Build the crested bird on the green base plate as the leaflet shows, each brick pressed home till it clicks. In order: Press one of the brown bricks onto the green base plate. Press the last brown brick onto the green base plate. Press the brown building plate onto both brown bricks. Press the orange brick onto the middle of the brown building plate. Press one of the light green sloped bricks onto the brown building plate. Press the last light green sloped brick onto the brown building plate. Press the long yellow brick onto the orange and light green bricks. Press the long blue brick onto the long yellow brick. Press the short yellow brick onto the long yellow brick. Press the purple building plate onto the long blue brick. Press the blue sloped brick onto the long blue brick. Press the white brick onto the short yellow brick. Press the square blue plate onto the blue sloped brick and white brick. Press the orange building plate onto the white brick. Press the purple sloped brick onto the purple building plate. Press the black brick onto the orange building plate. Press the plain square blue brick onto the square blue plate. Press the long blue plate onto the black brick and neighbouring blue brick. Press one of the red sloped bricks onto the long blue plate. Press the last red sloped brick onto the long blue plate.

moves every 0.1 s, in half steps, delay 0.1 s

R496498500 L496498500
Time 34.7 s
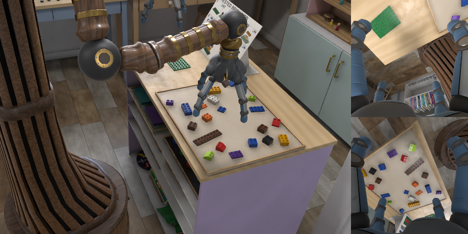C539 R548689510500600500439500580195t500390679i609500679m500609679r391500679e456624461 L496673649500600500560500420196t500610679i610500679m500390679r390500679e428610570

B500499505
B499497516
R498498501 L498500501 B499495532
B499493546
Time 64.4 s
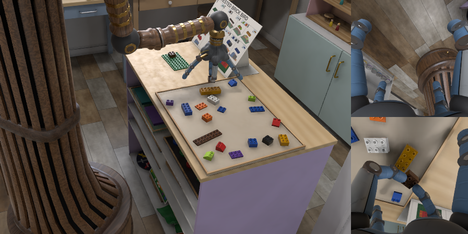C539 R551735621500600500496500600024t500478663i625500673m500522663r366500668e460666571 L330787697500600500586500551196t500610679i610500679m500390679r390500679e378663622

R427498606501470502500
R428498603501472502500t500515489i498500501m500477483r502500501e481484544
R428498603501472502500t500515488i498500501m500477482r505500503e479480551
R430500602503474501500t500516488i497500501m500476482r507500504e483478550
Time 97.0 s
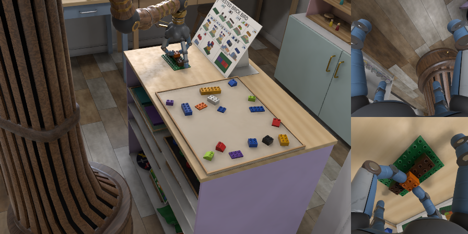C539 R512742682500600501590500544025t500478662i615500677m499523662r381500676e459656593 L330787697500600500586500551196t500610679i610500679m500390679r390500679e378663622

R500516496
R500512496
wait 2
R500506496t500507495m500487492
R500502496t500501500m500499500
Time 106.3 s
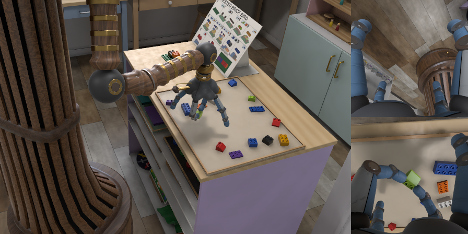C539 R534736558500600500546500589025t500478662i616500677m501523661r381500676e457663491 L330787697500600500586500551196t500610679i610500679m500390679r390500679e378663622

R474490622501518502500e512532589
R475490619501518502500e509530593
R477490618502518499500
R475488619502520499500
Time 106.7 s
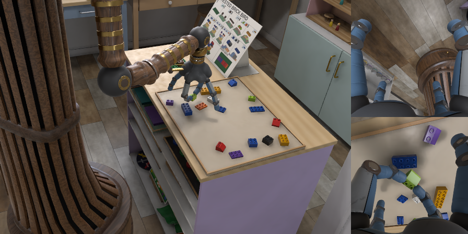C539 R529734582499600500557501582025t500478662i616500677m501523661r382500677e459668506 L330787697500600500586500551196t500610679i610500679m500390679r390500679e378663622

R475488619500520500500
R475488619500520500500
R477488618499520498500
R475488619499518498500
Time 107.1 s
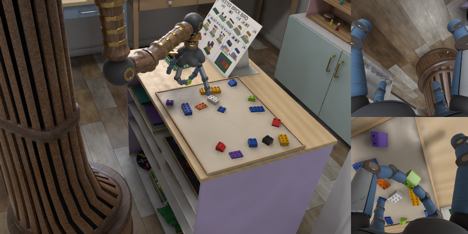C539 R524732609499600500569501572025t500478662i616500677m501523661r383500677e459672528 L330787697500600500586500551196t500610679i610500679m500390679r390500679e378663622

R475488619502518499500
R477488618502518499500
R477488618502518499500
R475488619502516499500
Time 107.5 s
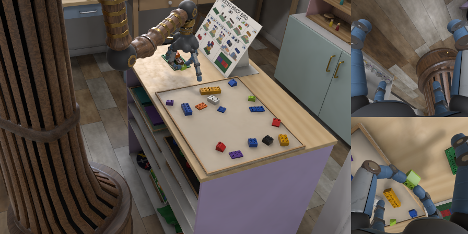C539 R519730636500600499579501562025t500478662i616500677m501523661r383500677e459671552 L330787698500600500586500551196t500610679i610500679m500390679r390500679e378663622

R475488619502514499500
R477490618502514499500e491464610
R478492616502514499500
R478498605502512499500
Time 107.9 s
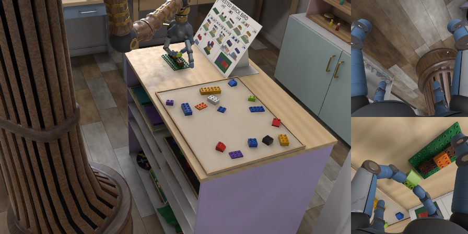C539 R514728663500600499586501551025t500478662i616500677m501523661r383500677e458665576 L330787698500600500586500551196t500610679i610500679m500390679r390500679e378663622

R483504592502508499500
R487510572502506499500
R491516552
R494520531502502499500
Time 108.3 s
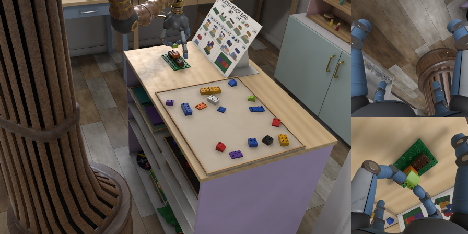C539 R510730686500600499589501545025t500478662i616500677m501523661r383500677e458654596 L330787698500600500586500551196t500610679i610500679m500390679r390500679e378663621

R498520514
R499516503t501515489m496479485r502500500
R499510498503500501500
hold
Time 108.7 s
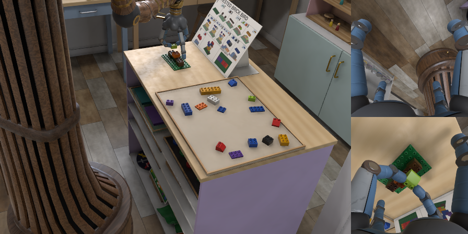C539 R509734689500600499590501544025t500478662i616500677m501523661r384500677e459653598 L330787698500600500586500551196t500610679i610500679m500390679r390500679e378663621

R501500497
hold
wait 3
R502498495
hold
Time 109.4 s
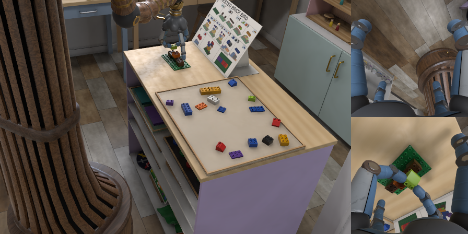C539 R509735689500600500590501544025t500478662i616500677m501523661r385500677e459653598 L330787698500600500586500551196t500610679i610500679m500390679r390500679e378663622

hold
hold
R503512497499498498500
R504524494498496496500
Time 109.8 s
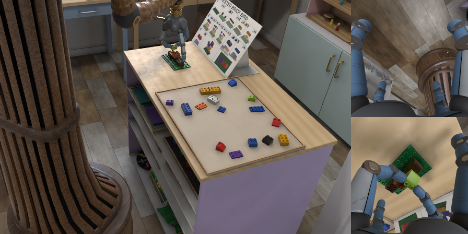C539 R509735689500600500590500544025t500478662i616500677m501523661r385500677e459653598 L330787698500600500586500551196t500610679i610500679m500390679r390500679e378663622

R503522492
R502514495
R500510496
R500508496
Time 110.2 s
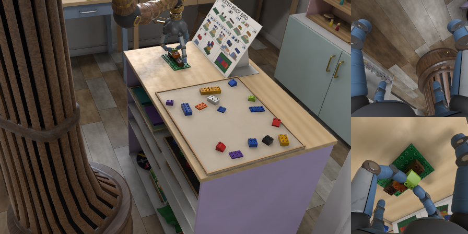C539 R510739688501600499589500546025t500478662i616500677m501523661r385500677e460653598 L330787698500600500586500551196t500610679i610500679m500390679r390500679e378663622

R501506497
R501506497
R499508498
R499514498499500498500
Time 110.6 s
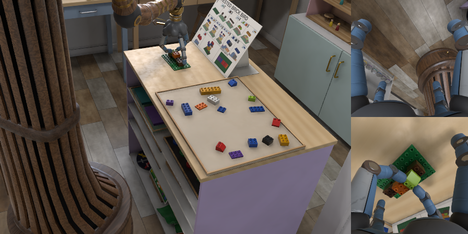C539 R510741688501600499589499546025t500478662i616500677m501523661r385500677e460653598 L330787698500600500586500551196t500610679i610500679m500390679r390500679e378663622

R499516498
R501516497497500499500
R501518497t501515489m496479486
hold
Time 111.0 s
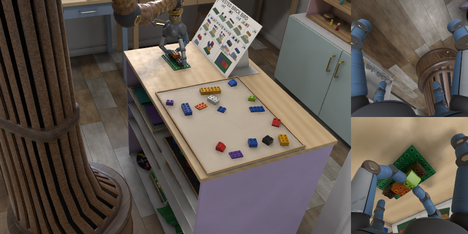C539 R510742688502600498589499546026t500477661i616500677m500523660r385500677e460652599 L330787697500600500586500551196t500610679i610500679m500390679r390500679e378663622

Rt500514490m501478485
hold
hold
R500506496t500508496m500488494
R500500496t500501500m500499500
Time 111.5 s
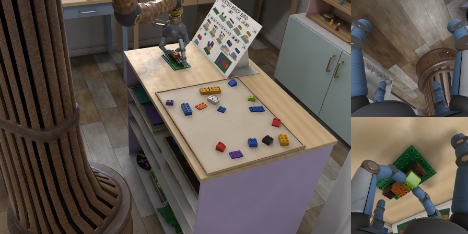C539 R510743688502600498589499545026t500477661i616500677m499523660r385500677e461652599 L330787697500600500586500551196t500610679i610500679m500390679r390500679e378663622

R500496496t500499500m500501500
R500494496t500498500m500502500
R500494496t500498500m500502500
Rt500497500i502500499m500503500r498500499
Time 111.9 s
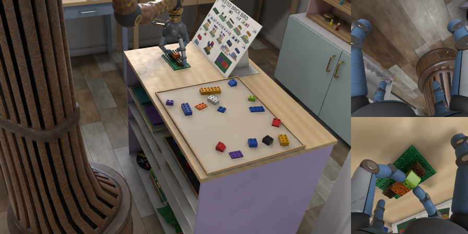C539 R510742688502600498589499546030t500475661i616500677m499525661r385500677e460653599 L330787698500600500586500551196t500610679i610500679m500390679r390500679e378663622

Rm500503500
Rt500497500i512500494m500503501r488500494
R501496497t500497501i519500489m500503502r480500489
R501488497i519500488
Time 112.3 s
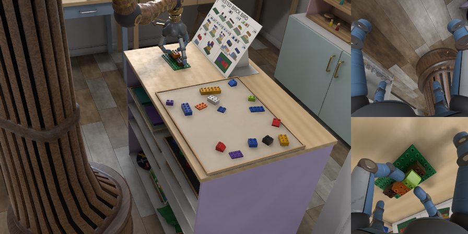C539 R510742688502600498589499546036t500472662i623500674m499528661r378500673e460653599 L330787698500600500586500551196t500610679i610500679m500390679r390500679e378663622

R500476496i516500489m500502501r485500490
R505462491i512500491r489500491
R514450483i508500494r491500493
R533450465t500499500i504500496
